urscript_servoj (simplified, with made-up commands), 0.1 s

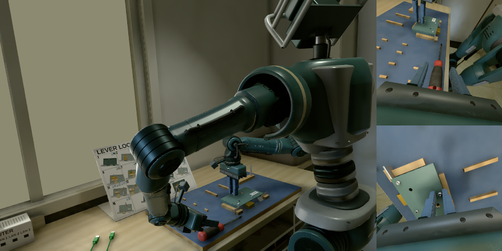R joints 36 9 -63 94 -144 102 161, 374 2 55, 1 0 -100, 99 -11 1, 16. L joints 31 81 -83 104 -26 46 -129, 258 255 77, 0 -87 -49, -100 0 0, 50. Torso joints 486. Base. Camera -350 806 550, 76 -62 -19, -64 -77 -7
right: servoj([0.6210, 0.1653, -1.0953, 1.6484, -2.5149, 1.7758, 2.8117])
right: rq_move(218)
left: servoj([0.5326, 1.4224, -1.4561, 1.8161, -0.4453, 0.8017, -2.2469])
left: rq_move(140)
set_torso([0.486])
set_base([0.000, 0.000, 0.0000])

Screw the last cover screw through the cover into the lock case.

right: servoj([0.6253, 0.1668, -1.0949, 1.6460, -2.5065, 1.7749, 2.7967])
right: rq_move(202)
